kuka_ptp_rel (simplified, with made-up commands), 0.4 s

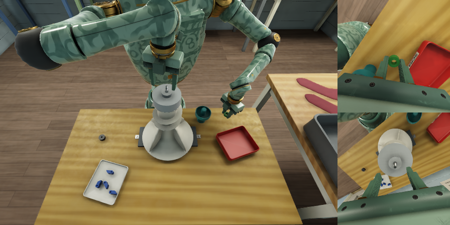R joints 111 37 -84 122 -113 119 -94, 364 -123 411, -1 -1 -100, 63 77 -2, 63. L joints 55 49 -81 110 85 -94 9, 384 223 84, -1 1 -100, 99 14 -1, 26. Torso joints 335. Base. Camera 743 -247 794, -55 20 -81, 36 93 -1

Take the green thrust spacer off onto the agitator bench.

R: PTP_REL {A1 0.13, A2 -2.20, A3 0.47, A4 -0.61, A5 0.30, A6 0.11, A7 1.62}
L: PTP_REL {A1 -5.79, A2 -2.47, A3 -0.27, A4 -10.06, A5 -7.39, A6 9.50, A7 -8.77}
L: GRIP(16.6)
